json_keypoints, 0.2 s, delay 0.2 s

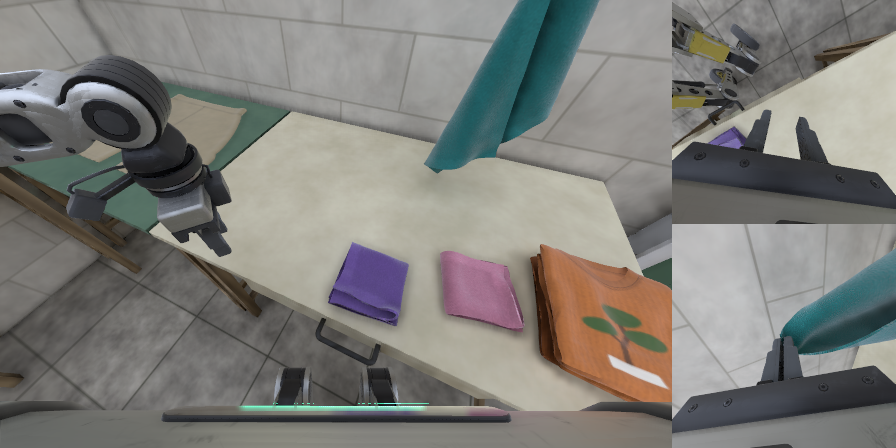R 589 -340 1322, 92 -19 -34, -33 7 -94, 3. L 321 188 937, -1 -1 -100, 91 42 -1, 36. Base. Head 0 52. Camera 115 0 1237, 62 0 -79, 0 -100 0
{"right": {"points": [478.6, -316.6, 1362.5, 593.0, -340.4, 1332.7, 585.5, -338.8, 1311.3]}, "left": {"points": [322.0, 189.0, 1057.1, 346.5, 199.8, 936.8, 295.6, 176.3, 937.4]}, "base": [0.0, 0.0, 0.000], "head": [0.001, 0.907]}

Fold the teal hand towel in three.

{"right": {"points": [478.5, -316.6, 1362.5, 592.8, -340.3, 1332.7, 585.5, -338.8, 1311.8]}}
